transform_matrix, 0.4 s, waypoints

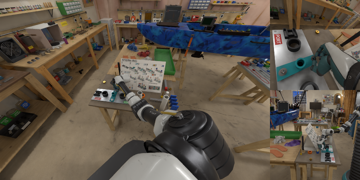R 633 -312 893, 1 25 -97, 99 -10 -2, 6, tips 17 31 107, 18 61 108, 7 44 67, -10 41 59, -21 40 54. Base. Head -41 47. Camera 53 -57 1546, 51 -45 -73, -66 -75 0
matrix: 0.103 0.995 0.008 0.633 0.963 -0.102 0.248 -0.312 0.247 -0.018 -0.969 0.893; gripper: 0.006; thumb: 0.017 0.031 0.107; index: 0.018 0.061 0.108; middle: 0.007 0.044 0.067; ring: -0.010 0.041 0.059; little: -0.021 0.040 0.054
base: 0.000 0.000 0.000
head: -0.720 0.817

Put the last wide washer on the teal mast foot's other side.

matrix: 0.106 0.994 -0.003 0.634 0.972 -0.103 0.211 -0.312 0.209 -0.025 -0.978 0.888; gripper: 0.003; thumb: 0.017 0.033 0.106; index: 0.018 0.058 0.106
head: -0.717 0.818
